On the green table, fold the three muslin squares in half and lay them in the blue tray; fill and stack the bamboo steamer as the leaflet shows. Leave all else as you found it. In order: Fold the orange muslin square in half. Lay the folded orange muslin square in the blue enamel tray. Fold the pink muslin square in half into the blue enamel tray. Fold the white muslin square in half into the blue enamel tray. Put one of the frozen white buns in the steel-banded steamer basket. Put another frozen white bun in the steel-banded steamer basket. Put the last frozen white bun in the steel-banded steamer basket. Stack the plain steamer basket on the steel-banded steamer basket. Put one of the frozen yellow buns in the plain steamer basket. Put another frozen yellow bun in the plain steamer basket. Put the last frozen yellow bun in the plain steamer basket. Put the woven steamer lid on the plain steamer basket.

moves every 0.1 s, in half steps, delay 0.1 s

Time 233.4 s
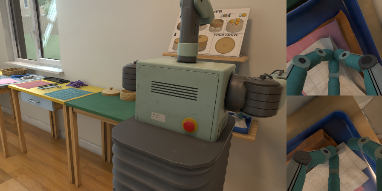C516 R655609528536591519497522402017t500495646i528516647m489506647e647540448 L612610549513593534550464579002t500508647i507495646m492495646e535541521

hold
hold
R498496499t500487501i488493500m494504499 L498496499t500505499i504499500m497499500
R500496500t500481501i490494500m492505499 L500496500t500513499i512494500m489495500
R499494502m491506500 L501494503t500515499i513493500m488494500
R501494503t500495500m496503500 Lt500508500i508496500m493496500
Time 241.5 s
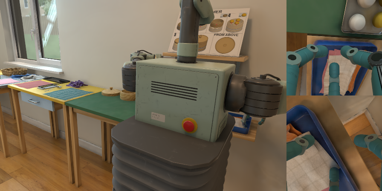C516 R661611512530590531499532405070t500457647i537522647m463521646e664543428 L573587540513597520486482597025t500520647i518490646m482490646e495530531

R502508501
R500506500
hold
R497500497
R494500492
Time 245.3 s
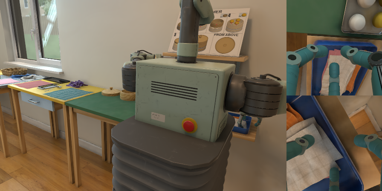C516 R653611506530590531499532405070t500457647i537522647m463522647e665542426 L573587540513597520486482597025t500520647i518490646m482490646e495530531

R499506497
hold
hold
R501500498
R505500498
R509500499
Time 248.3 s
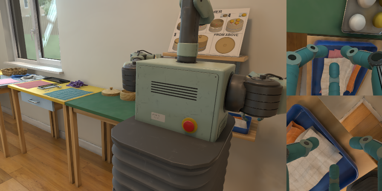C516 R655599503529591529475537411055t500464646i531518647m469518647e667537421 L573587540513597520486482597025t500520647i518490646m482490646e494530531

R489474471511546518500
R493478472512546519500
R493484472512544519500
R495488471511546518500
R495490471511546517500
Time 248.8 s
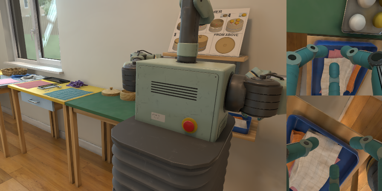C516 R653595497526592528445538426055t500464646i531518647m469518647e669537417 L573587540513597520486482597025t500520647i518490646m482490646e494530531

R497492472511546517500
R497492472511544517500
R498494470511544518500
R498494470511544518500
R496494469511546518500
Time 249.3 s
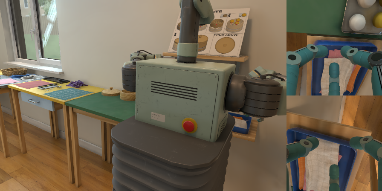C516 R653594492523593528421535449055t500464646i531518647m469518647e671540413 L573587540513597520486482597025t500520647i518490646m482490646e494530531

R498494470511546518500
R495494471512546519500
R497492472513544517500
R496494473511540517500
R498494476508534513500
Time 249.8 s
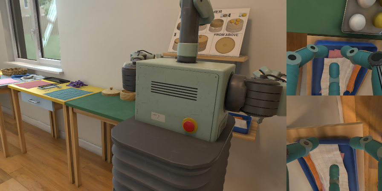C516 R652593487520594528406527478055t500464646i531518647m469518647e672543407 L573587540513597520486482597025t500520647i518490646m482490646e495530531

R498494480507528511500
R497496484504522508500
R497496490502514505500
hold
hold
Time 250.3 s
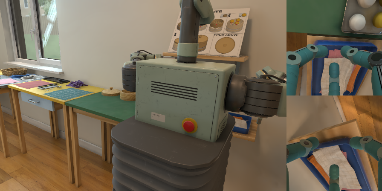C516 R652592483519594529402520497055t500464646i531518647m469518647e673545404 L573587540513597520486482597025t500520647i518490646m482490646e495530531

hold
hold
B500501500
B500503500
B500506500
B500508500
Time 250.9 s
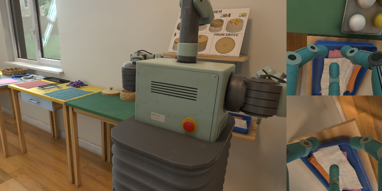C516 R652593483518594529402520498055t500464646i531518647m469518647e673545404 L573587540513597520486481597025t500520647i518490646m482490646e494530532

B500507500
B500505500
hold
hold
hold
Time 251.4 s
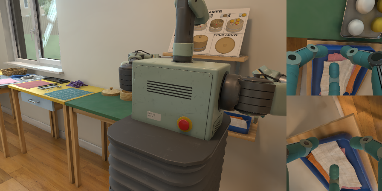C516 R649592485519594529402520498055t500464646i531518647m469518647e670545406 L570587542513597520486482597025t500520647i518490646m482490646e492530533

hold
hold
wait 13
R494498500 L496500494501496498500
R489500501 L492504491501494498500
R480502502 L486508485499488496500
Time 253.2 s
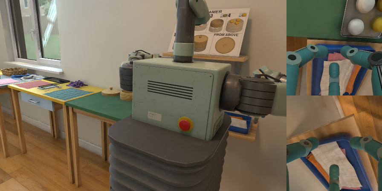C516 R649592485518594529402520498055t500464646i531518647m469518647e670545406 L570587542513597521485481597025t500520647i518490646m482490646e492530533

R473504505 L483512482499484496500
R464506507 L478518478498478493500
R456506510 L475522475498474493500
R456506510 L473522474498472493500
R461506510 L475520475498474493500
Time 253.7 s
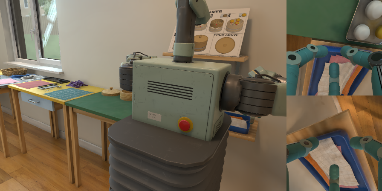C516 R644593486519594529402520498055t500464646i531518647m469518647e670546409 L567591538514597522472483595025t500520647i518490646m482490646e489533533

R466506507 L480516478500480494500
R474506508 L486514485499484496500
R481504506
hold
hold
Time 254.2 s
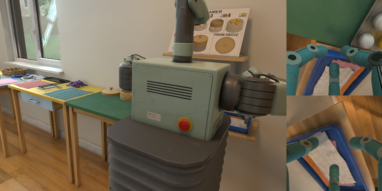C516 R639594487519594529402520498055t500464646i531518647m469518647e668547413 L563594535515596523460484590025t500520647i518490646m482490646e486536533

L499496496
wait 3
R501498496
hold
L501496496
hold
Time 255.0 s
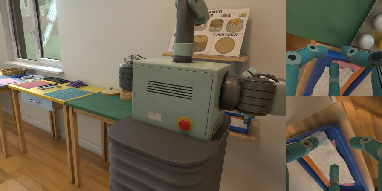C516 R638595488519594529402520498055t500464646i531518647m469518647e668547413 L563594535515596523460484590025t500520647i518490646m482490646e485536533

L502496494
hold
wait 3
B500506500
B500516500
B500528501
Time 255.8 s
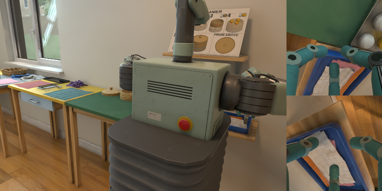C516 R638595488518594529402520498055t500464646i531518647m469518647e668547414 L563593534515596523460484590025t500520647i518490646m482490646e485536533

L492500504 B500539501
B500549502
B500557502
B500563502
B500568502
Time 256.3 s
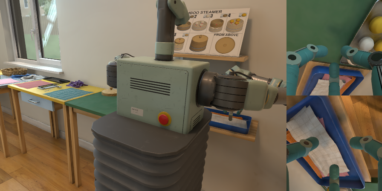C516 R620595499518594529402520498055t500464646i531518647m469518647e650547426 L545593546514596523460484590025t500520647i518490646m482490646e467536544

B500570502
B500570502
B500568502
B500565502
B499559502
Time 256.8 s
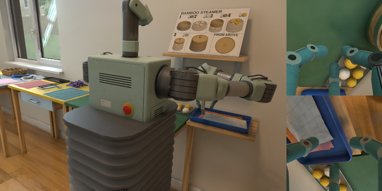C516 R590595519518594529402520497055t500464646i531518647m469518647e620547445 L515593565515596523459484590025t500520647i518490646m482490646e437536563

B499552501
B500542501
B501532501
B500520501
B500510500
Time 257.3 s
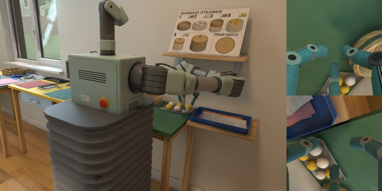C516 R568594532518594529402520496055t500464646i531518647m469518647e599547458 L492593578515596523459485590025t500520647i518490646m482490646e415536576

B503509499
B508520499
B514535499
B518548500
B521555500
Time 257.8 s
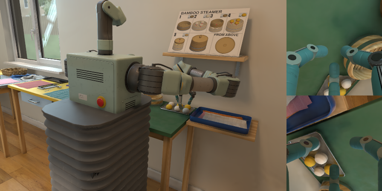C516 R564595538517594530402519497055t500464646i531518647m469518647e593547466 L488593584514596524459483590025t500520647i518490646m482490646e409536583

B522556499
B520551499
B516542499
B511529500
B505513500
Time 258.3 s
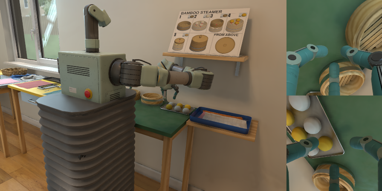C516 R545595563518594528402520497055t500464646i531518647m469518647e576547488 L469594609515596523459485590025t500520647i518490646m482490646e392536606

hold
hold
hold
hold
hold
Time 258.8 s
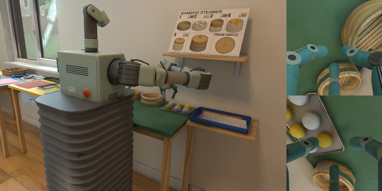C516 R544595563518594529402520497055t500464646i531518647m469518647e574547490 L469593610514596524459484590025t500520647i518490646m482490646e390536609

hold
hold
hold
hold
hold
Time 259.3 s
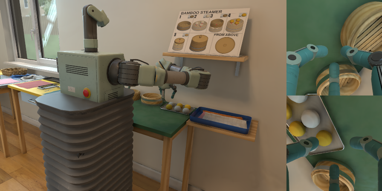C516 R543595565518594529402520497055t500464646i531518647m469518647e574547491 L468593611514596523459484590025t500520647i518490646m482490646e390536609

hold
R504500501
R511502504497502501500
R523508508497504503500
R532512511494506504500
R544516515494506506500
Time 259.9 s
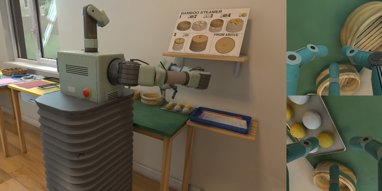C516 R545595565518594528402519497055t500464646i531518647m469518647e574547491 L468593611514596523459484590025t500520647i518490646m482490646e390536609

R553520518493508508500
R557522519493508508500
R561524521490508509500
R558526522489508509500
R555530525486508510500
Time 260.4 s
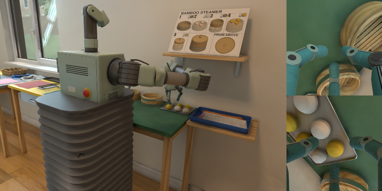C516 R554600569514596522401514501055t500464646i531518647m469518647e573549491 L468593611514596523459484590025t500520647i518490646m482490646e390536609

R545532524485506512500
R537530523483504511500
R528524518486504510500
R518518515489502507500
R512510508494502504500
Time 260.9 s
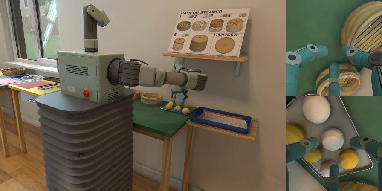C516 R563606573507599512400507504055t500464646i531518647m469518647e571550497 L468593611514596523459484590025t500520647i518490646m482490646e390536609

hold
hold
hold
hold
R499502497
R499508497
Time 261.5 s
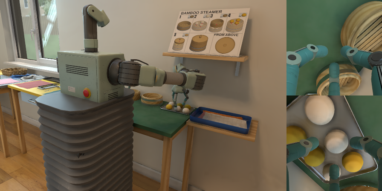C516 R565608574506599509400505505055t500464646i531518647m469518647e570550499 L468593611514596523459484590025t500520647i518490646m482490646e390536609

R499516497
R499522497
R498526499
R498528499
R498526499
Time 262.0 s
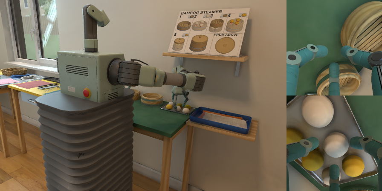C516 R565611574506599509400505505055t500464646i531518647m469518647e570552499 L468593611514596523459484590025t500520647i518490646m482490646e390536609

R499520497
hold
R499504497
hold
hold
